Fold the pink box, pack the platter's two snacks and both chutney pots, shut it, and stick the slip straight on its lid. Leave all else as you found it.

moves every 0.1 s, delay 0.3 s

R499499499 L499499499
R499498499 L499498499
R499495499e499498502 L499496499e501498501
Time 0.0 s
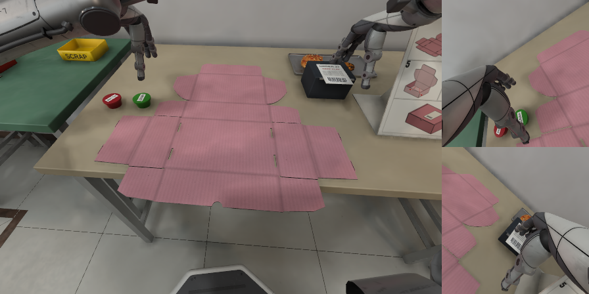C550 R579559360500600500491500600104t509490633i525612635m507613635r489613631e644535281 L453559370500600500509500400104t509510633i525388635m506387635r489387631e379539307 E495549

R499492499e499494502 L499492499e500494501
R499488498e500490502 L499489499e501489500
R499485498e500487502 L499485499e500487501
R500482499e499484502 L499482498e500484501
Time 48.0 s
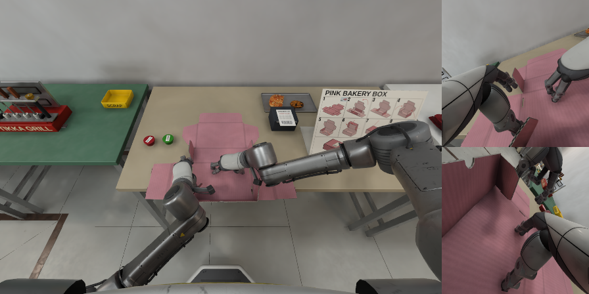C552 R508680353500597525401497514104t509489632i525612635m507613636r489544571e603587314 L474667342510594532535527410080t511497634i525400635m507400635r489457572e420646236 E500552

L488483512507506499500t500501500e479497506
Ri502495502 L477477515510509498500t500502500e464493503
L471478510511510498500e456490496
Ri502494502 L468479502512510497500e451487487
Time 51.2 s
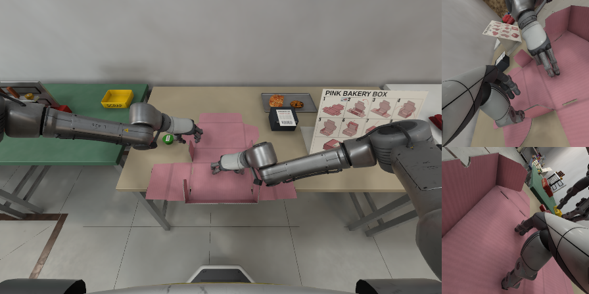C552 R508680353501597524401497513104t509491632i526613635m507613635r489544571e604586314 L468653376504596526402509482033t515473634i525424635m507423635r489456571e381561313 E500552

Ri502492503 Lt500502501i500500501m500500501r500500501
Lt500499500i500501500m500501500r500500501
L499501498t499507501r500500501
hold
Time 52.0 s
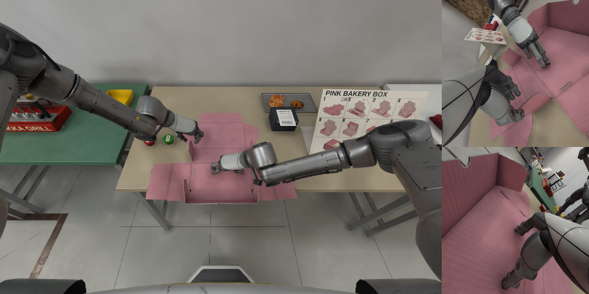C552 R508680353501597525401497513104t509492633i525611635m507613635r489544571e604586314 L467658380500597526400500500029t515472634i525427635m507426635r489456571e403542327 E500552

hold
hold
hold
hold
Ri503494502
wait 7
R500512500 L500509500
R499516501 L500519501t501497500i500503500m500503500
Ri503496501 L500523502t501496500i500504500m500504500
L499521504i500504500m500504500
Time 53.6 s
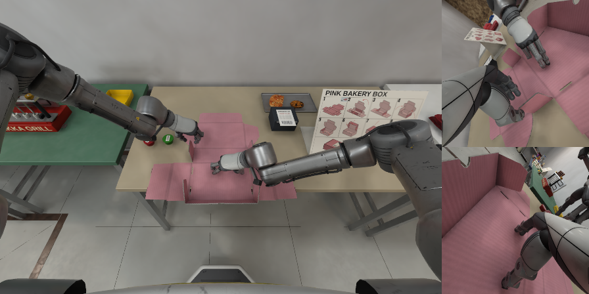C552 R508680353501597524401497514104t509492633i526612635m507613635r489544571e603586314 L467658380500597526400500500030t515472634i525427635m507426635r489456571e403542327 E500552

L498520504t501497500i500504500m500504500
Ri503498500 L499517502t500497500
R502516500i503499500 L500509501m500501500
Ri503500500 Lt500501500
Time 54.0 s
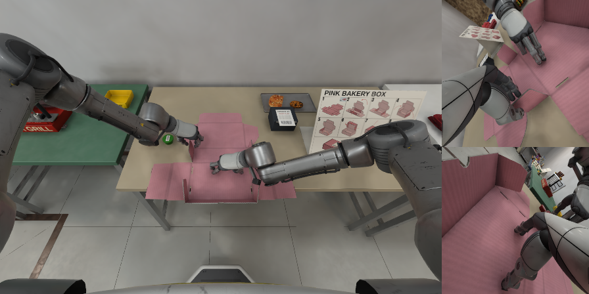C552 R507680354500597525401497513104t509490632i525610636m507613635r489544571e602587315 L467666382500597526400500500023t515469634i525430635m507430635r489456571e406550330 E500552

Ri503501499 Lt500501500
Ri503502499 Lt500494499i500503499m500503499r500500499
Ri503503498 Lt500500501i500501500m500501500r500500501
Ri504505498 Lt500497500i500504500m500504500r500500501
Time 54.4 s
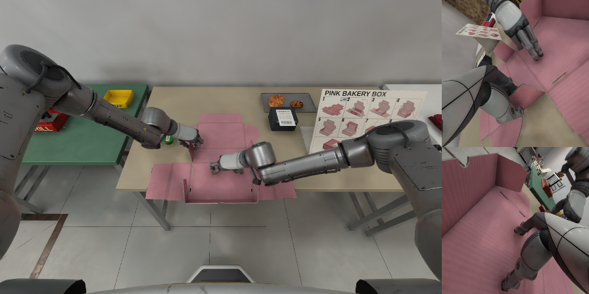C552 R507680354500597525401496513104t509490632i525609636m507613635r489544571e602587315 L467671383500597526400500500018t516467634i525433635m507432635r489456571e407554330 E500552

Ri504506498 Lt500498501m500503501r500500501
Ri504506497 Lt501496500i500504500m500504500
Ri504507497 Lt501496500i500504500m500504500
Lt501495500i500504500m500505500
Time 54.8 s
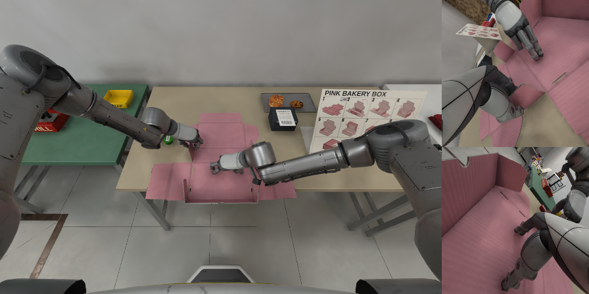C552 R507680354500597525401497513104t509490632i525610635m507613635r489544571e602587315 L467670383500597526400500500014t516465634i525435635m507434635r489456572e407554330 E500552

Ri504507497 Li500504500
Ri504508496 Lt501496500i500505500m500505500
Lt501495500i500505500m500505500
Ri504509496 Lt500494498i500502499m500502499r500500499
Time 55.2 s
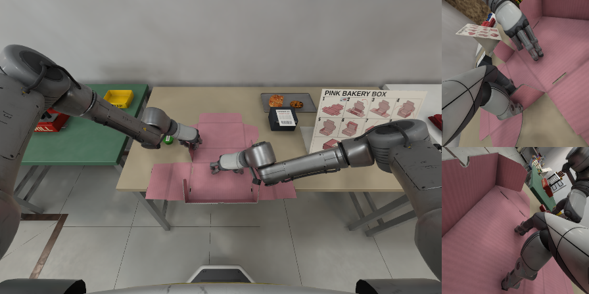C552 R507680354500597525401497513104t509490632i525611635m507613635r489544571e602587316 L467670383500597526400500500003t517460634i525440635m507440635r489456572e406554330 E500552

Ri505510496 Lt501486495i499504497m500504497r500500497
Ri505510495 Lt502479491i498507496m499507495
Ri505510495m500499500 Lt502481492i498509496r500500497
L499500498500501500500t502482492i498510496m499510495r500500497
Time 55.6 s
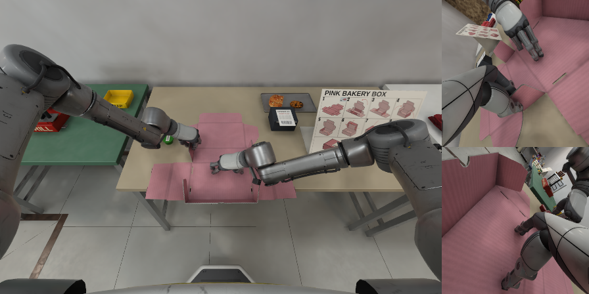C552 R507680354501597525401497513104t509491632i525612635m507613635r489544571e602587316 L467670383500597526400500500000t517458635i526442636m507442636r489456571e406554330 E500552

Ri504508496 L500494489504502500500t502482493r500500497
L501487479507502500500t502482493r500500497
Rm500498501 L499485472509503499500t502481493m499508497r500500497
Ri503508496 L499489469510503499500t502480492m499507497r500499497
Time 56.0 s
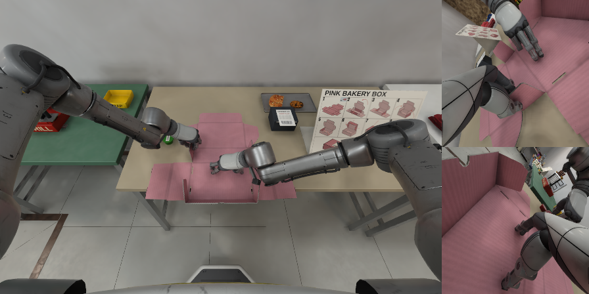C552 R507680354501597525401498514104t509491632i526614634m507613635r489544571e602587315 L467670382500596527400500501000t517456634i526442635m507442635r489456567e406554329 E500552

Ri502508496m500498502 L502493468509499500500t502480492r500499497
L504498470509494500500t502479492i497508497r500499497
L506501477507488500500t502479492m500506497r500499498
Rm500498502 L507503483505483500500t502479492
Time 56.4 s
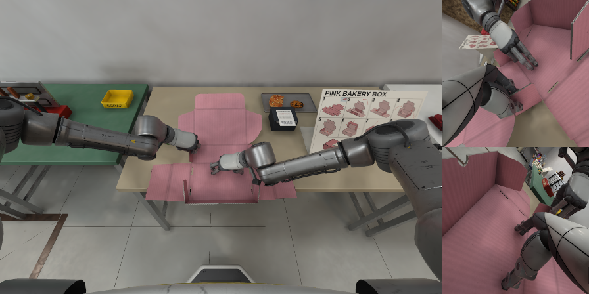C552 R507680354501597525401498513104t509491632i527615634m507613634r489544571e603587315 L468664371501592540400499504000t517458634i526443635m506444634r489456563e384567315 E500552

Ri501507496 L509504487504480500500t502480492r500498499
L509505489504480500500t502480492
R502516501m500498502 L509506490504480500500t502480492e516542480
L509506491504481501500t502480492e520537484
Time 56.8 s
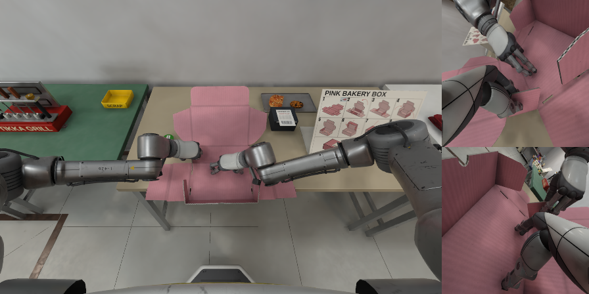C552 R507680354501597525401497513104t509490632i527615634m507613635r489544571e602587316 L470664364492587548401499485000t517457634i525443635m507443634r489455561e376590298 E500552

L508508493503483501500t502480492
Ri501507497 L507510494502486501500t502480492
Ri500507497 L504508496501492500500t502480492
Ri500506497 L501506498500497500500t502480492
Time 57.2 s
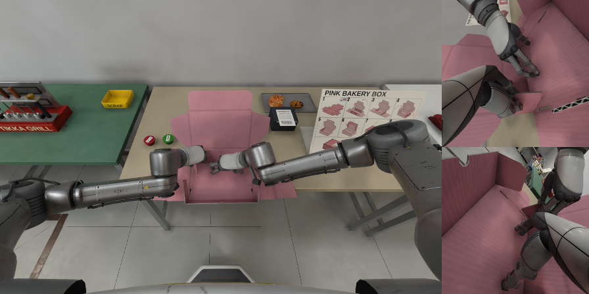C552 R507680354501597525401497513104t509490632i527615634m507613635r489544571e602587316 L473666360477584549409500458000t517457634i525444635m507442634r489453560e382608290 E500552

Ri500503498 Lt501480492
Ri500501499 L499504500t501480492
R503512500i500501499 L499504500t502477490i498510496m499509496
R504493497i500501499 L499508499501500500500t503468484i497514494m498513494
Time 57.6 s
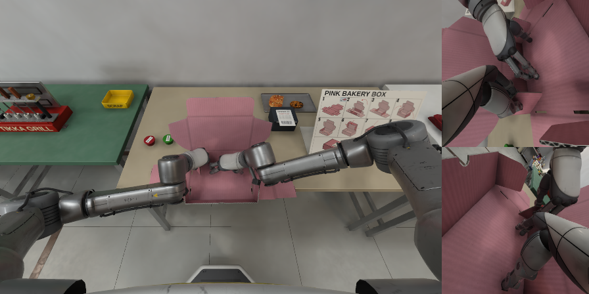C552 R507680354500597526401497513104t509490632i526619632m506612635r489544571e602587316 L474668359472583548414500449000t517457634i525443635m507443634r489453560e388615287 E500552

R506471493i500501499 L499511497502500500500t503467483i497515493m498514493
R504452489t500499501i499500500m500499500 L498510496502499500500t504468483i497516492m499515492
R505446486t499497500i500499500m500501498 Lt504468483
R505446486t499497500i500499501e514454505 Lt504468484
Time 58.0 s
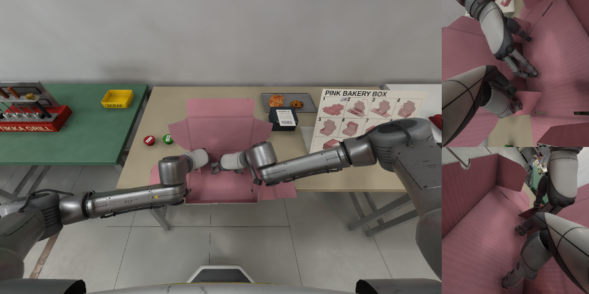C552 R508677353501597525401498513104t509494633i526615634m507612637r489544571e603586315 L475668358472582549414501450000t518456634i524442635m505443634r489453560e388616285 E500552

R508449487499501501500i500499500m500501499e517456500 L497505500t503469484i501518492
R515461488496505506500 Lt503469484i501518492
R523474490493508511500 Lt503469484m503513493
R527487493492510514500m500499500 Lt503467484i494516493
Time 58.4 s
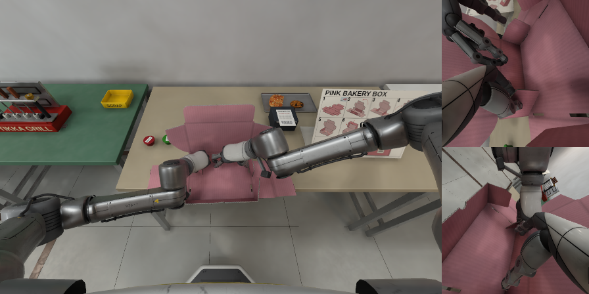C552 R511655347501597525401498513104t509490633i526612635m507612635r489544571e610569316 L474669357472582551414502449000t518455633i521442635m503444634r489453560e388618283 E500552

R527496495493510514500 Lt503468483
R527500496493510514500 Lt503467483i497517492
R526501496492510514500t500501500i500499500 Lt503468484
R525501496492511515500 Lt503468484
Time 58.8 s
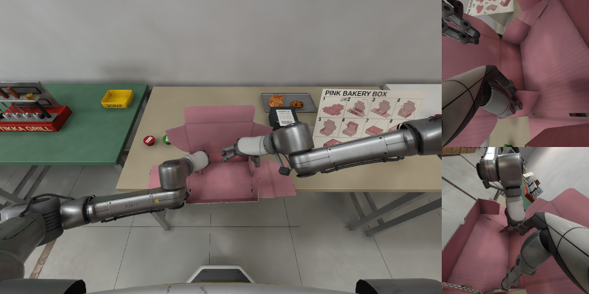C552 R520645343488598516405484526104t509490633i525612635m507612635r489544571e624564307 L474669357472582551414502449000t518456634i525442635m502445633r489453560e388618283 E500552

R525502495493511515500i500499501m500499500 L497505500499500500500t503467484i494517492
R526502495493511514500 L498505500t504467484
R527502496493510514500t500501500m500499500 Lt504467484
R526502496493510514500 Lt503468483m504513493
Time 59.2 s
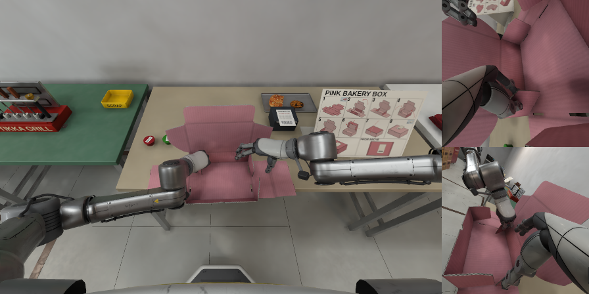C552 R530645341469595509415468543104t509491633i525611635m507612635r489544571e636571290 L474669357472582551414502449000t517456634i527443635m502445633r489453560e388618283 E500552

R525502495493511514500i500499500m500499500 Lt503468484
R525502495493511514500 Lt503468484
R525501494493511515500 Lt503468484
R524502494493511514500 Lt502468484
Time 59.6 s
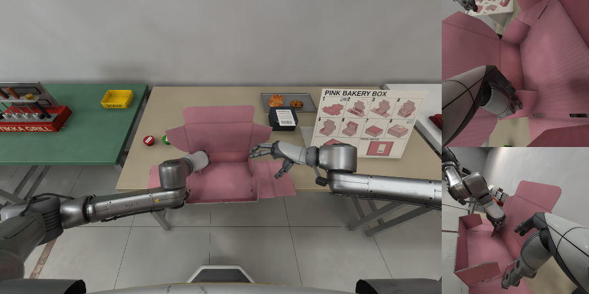C552 R541645339451587505431457558102t509492633i525611635m507611635r489544571e643577273 L474669357472582550414502449000t518455633i521442635m502445633r489453560e388618283 E500552

R524503494493510514500t500501500i500499500m500499500 Lt502468484
R522504493493510514500 Lt502468484
R521505491493511514500 Lt502468484
R518507489493511514500 Lt502468484
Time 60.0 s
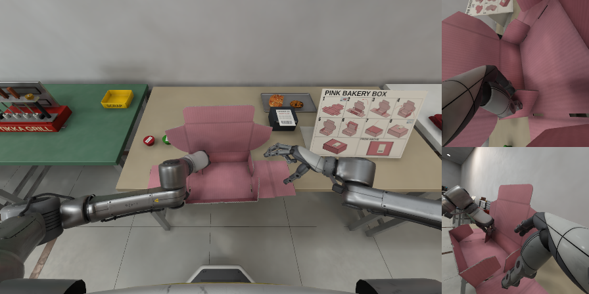C552 R551645337434575506451452572101t509492633i525610635m507610635r489544571e646583258 L474669357472582550414502450000t518455633i521442635m502445633r489453560e388618284 E500552

R515509487493510514500m500499500 Lt501468484
R512511485493510514500 Lt501468484m504514493
R510513482493510514500t500501500i500499500m500499500 Lt501468484
R507516479493510514500 Lt501468484
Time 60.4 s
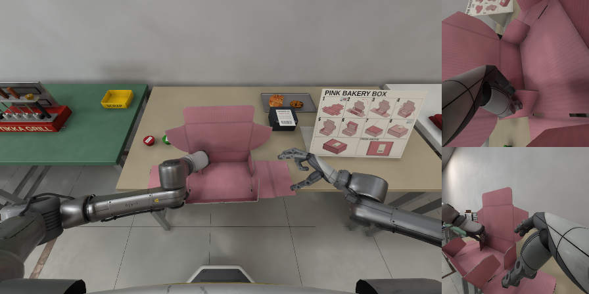C552 R560647333421560510474452584100t509493633i525609635m507609635r489544571e647587247 L474669358472582550414502450000t518455633i521442635m502445633r489453560e388618284 E500552

R505518478492510514500 Lt501468484m503513493
R503519477492510514500 Lt500468484
R501519475493510514500m500499500 Lt500468484
R500519475493511514500 Lt500468484m504514492
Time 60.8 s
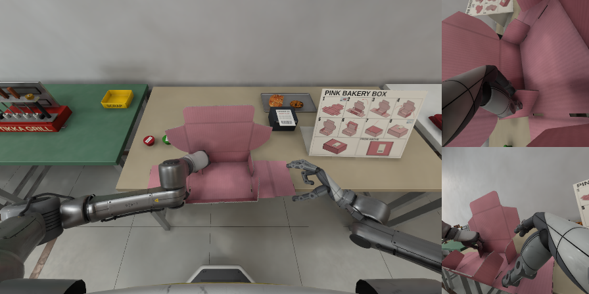C552 R564653326412544517496458591098t509494633i525608635m507608635r489544571e645593235 L474669358472582550414502450000t518455633i521442635m503444634r489453560e388617284 E500552

R500520475493511514500t500501500i500499500m500499500 Lt500468484
R501520475493510513500 Lt500468484
R501520475493509514500m500499500 Lt499468484m502513493
R501519476493510514500 Lt499468484
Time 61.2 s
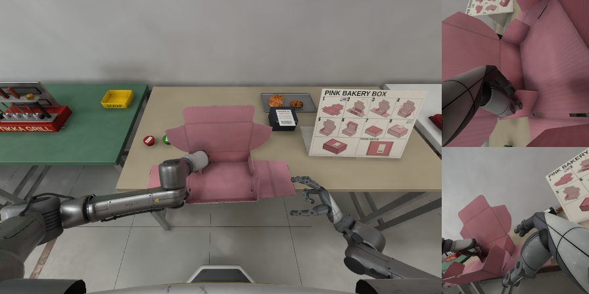C552 R565660316408527527519470593097t509495633i525608635m507608635r489544571e640601223 L474669358472582550414502449000t518455633i521442635m503445634r489453560e388618284 E500552

R501520477492510514500 Lt499469484
R501526479493510513500 Lt499468484m503514493
R502534482494509512500i501499500m500499500 Lt499468484
R504544491495506508500 Lt499468484m502513493
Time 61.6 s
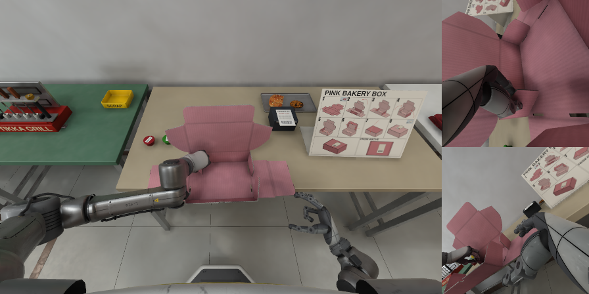C552 R566668306409510539538486591095t510496633i525607635m507607635r489544571e634607213 L474669358472582550414502449000t518455633i521442635m502445634r489453560e388618284 E500552

R504546501498503504500 Lt499469484m498512494
R502530504 Lt499468484
Lt499468484
Lt499469484m501513493
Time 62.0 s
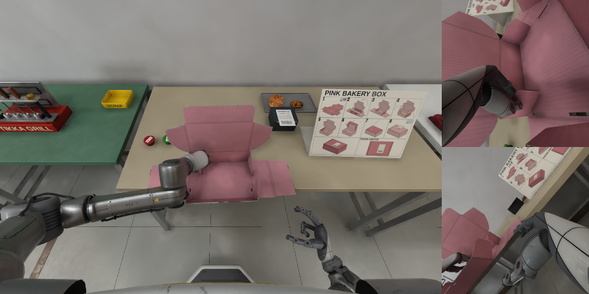C552 R568684301413500549549499587094t510496633i526606636m507606635r489544571e626616210 L474669358472582550414502449000t518456634i522442635m509444634r489453560e388618284 E500552

Lt498469484m502513492
Lt498469484
Lt498469484m497512493
Lt498469484m498513493
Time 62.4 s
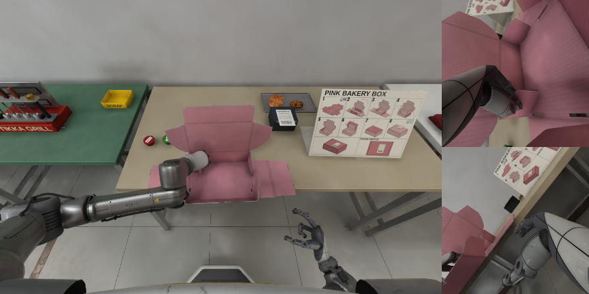C552 R568690301413499549549500587094t510496633i526606636m507606635r489544571e622621214 L474669358472582550414502449000t518455633i521442635m507444634r489453560e388618284 E500552

R496500514499499500500 Lt498469484
R490500535500498500500 Lt498469484m502514492
R485493544501498498500 Lt498469484
R484481539502498496500 Lt498469484
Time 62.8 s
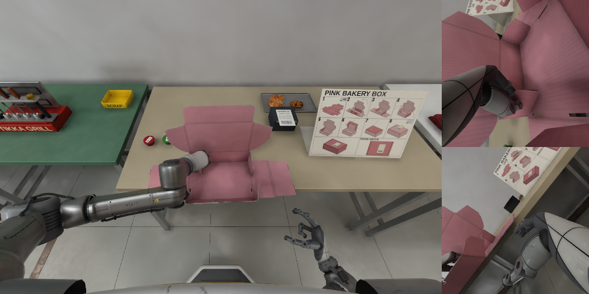C552 R568690302413500549549500587094t510496633i526606636m507606635r489544571e622621214 L474669358472582550414502449000t518455633i521442635m503444634r489453560e388618284 E500552

R487466525505497492500e511491505 Lt498469484
R491454510508496487500e518482492 Lt497469484
R488454501510497485500e514484484 Lt497469484
R481462498512497485500i500501500e504493485 Lt497469484
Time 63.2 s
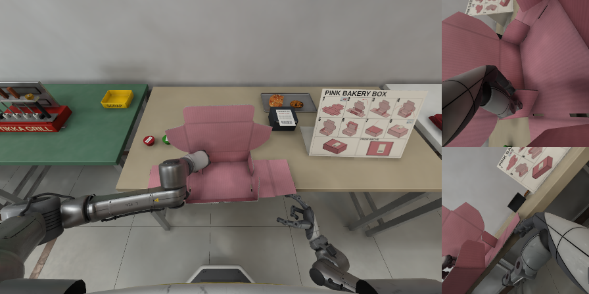C552 R562685318411502546546496589094t510496633i526606636m507606635r489544571e621624222 L474669358472582550414502449000t518455633i521442635m502445634r489453560e388617284 E500552

R476468499512496485500 Lt497469484
R473472500512496486500 Lt496469484
R472476502510493486500 Lt496469484
R472481503505490486500 Lt496469484
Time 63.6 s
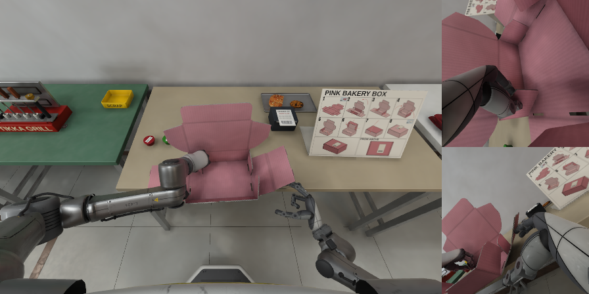C552 R556668320411515543538473589095t510496633i525607635m507606635r489544571e626618217 L474669358472582550414502449000t518455633i521442635m502445634r489453560e388617284 E500552

R473486504503491488500 Lt496469484
R472491503505495490500i501499500 Lt496469484
R473496501509501493500i502499500 Lt495469484
R477500498511508497500t500502500i502500500m500499500 Lt495469484m504514492
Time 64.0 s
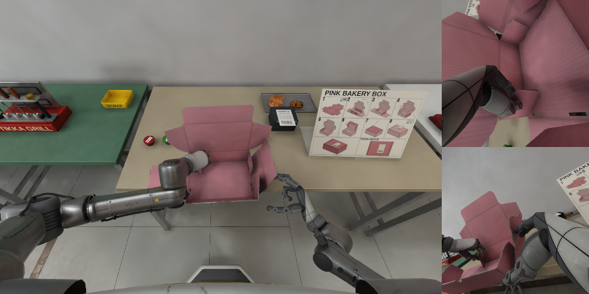C552 R545659321411530535521457588095t510496633i525606635m507606635r489544571e625619215 L474669358472582550414502449000t518455633i521442635m502445634r489453560e388617284 E500552

R480502502510511497500i501499500 Lt495469484
R484500511508510495500 Lt495469484
R487499519504506491500t500503500i500499500m500499500 Lt494469484m502514492
R489498521501503488500t500502500 Lt494469484
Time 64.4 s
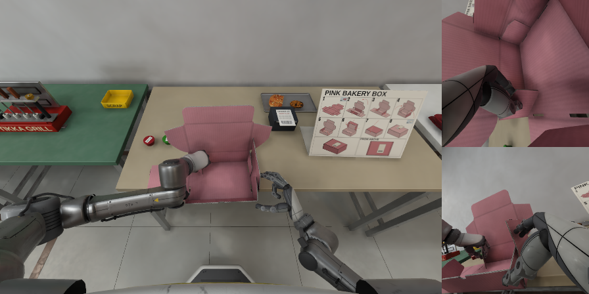C552 R535658321416533544521445581093t510497633i526606635m507606635r489544571e615626210 L474669358472582550414502449000t518455633i521442635m503445634r489453560e388617284 E500552

R491498516499501486500t500503501 Lt494469484m501513493
R491499507497498483500t500508501i500496500m500496500r500500499 Lt494469484m498511494
R490499502497496481500t500509501i500496501r500500497 Lt494469484
R490499501497495481500t500508501i500496501 Lt494469484
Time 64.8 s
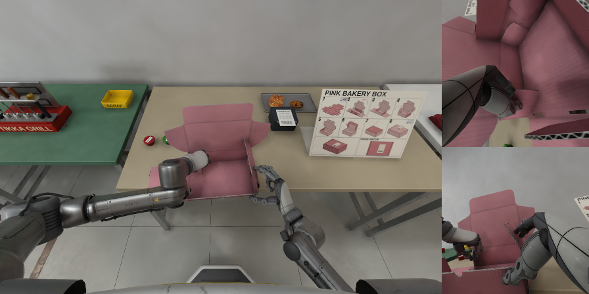C552 R530658330425541552519438576091t510498633i525605635m507605635r489544571e597636206 L474669358472582550414502449000t518456633i521442635m508445634r489453560e388617284 E500552

R491500501495495482500t500507500i500495500m500497500r500500497 Lt494469484m498512493
R492501501493495482500t500506500i500496500 Lt494469484
R492501502492495483500t500505500m500498500 Lt494469484
R492502502490496484500t500505500i501496500m500496500 Lt494469484m500513493
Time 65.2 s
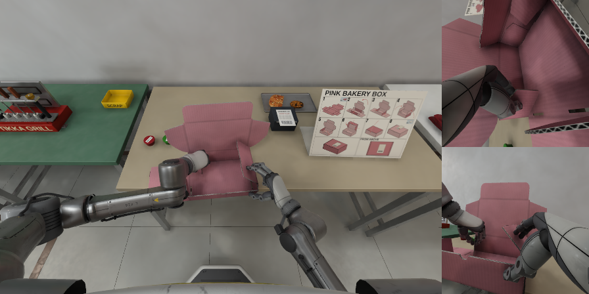C552 R527658331437562546498439579081t511504634i525602636m507601635r489544568e587639205 L474669358472582550414502449000t518456633i521442635m507444634r489453560e388617284 E500552

R492503502489496484500t500507500i501496500 Lt494469484
R492504502488496484500t500508499i500496500m501495500r500500499 Lt494469484
R493503502489497484500t500509499i500496500m501494500 Lt494468484i500516493
R495500501491498483500t500511499i500495500m501492500r500501498 Lt495468484
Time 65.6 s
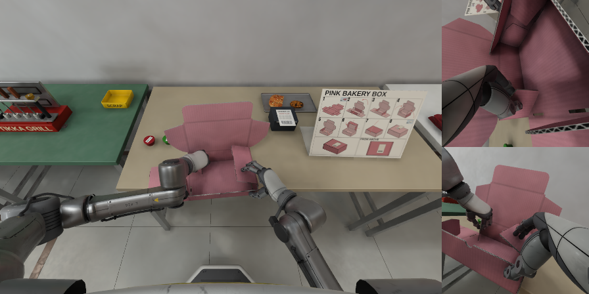C552 R525660331452581534480452585074t511508634i525597636m506599634r489544567e580642209 L474669358472582550414502449000t518456633i521443635m508444634r489453560e388618284 E500552

R497497500492499481500t500507500i500497500m500494501e496505528 Lt495468484i500515493
R497495499493499481500t499499500i500501500m500497501r500500502e504503532 Lt495468484i499515493
R498495499494500481500t498492500i500504500m500501501r500499505e501502532 Lt495468485i498514494
R498496499494500481500t499494500i500499500m500497500r500499505e493503531 Lt495468484i497512494
